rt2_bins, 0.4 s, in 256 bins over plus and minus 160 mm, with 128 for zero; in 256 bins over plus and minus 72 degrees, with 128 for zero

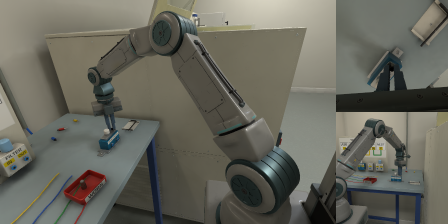R 573 -282 71, 0 0 -100, -77 -63 0, 8. Base. Camera 184 312 453, 20 -87 -44, -98 -20 -5

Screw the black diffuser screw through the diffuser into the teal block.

0 128 128 128 127 127 47 255 128 128 128
